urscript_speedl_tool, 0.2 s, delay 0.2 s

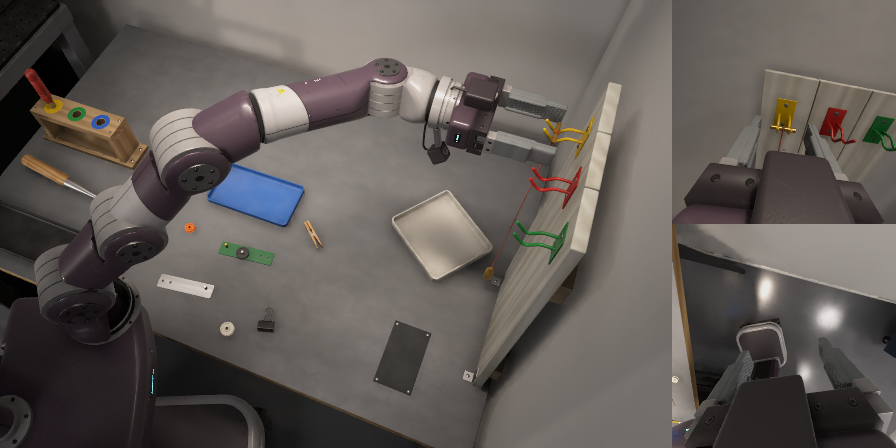R -71 860 -99, 0 100 0, 2 0 -100, 94. L 252 580 456, 93 0 -37, -37 1 -93, 62. Base. Camera 1081, -3 87 49, 100 4 0

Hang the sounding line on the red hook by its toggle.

speedl(in_tool([0.000, 0.000, 0.000, 0.00, 0.00, 0.00]), a=5) # right
rq_move(0) # right
speedl(in_tool([-0.001, -0.001, 0.006, 0.00, 0.00, 0.00]), a=5) # left
rq_move(87) # left
set_base([0.000, 0.000, 0.00])
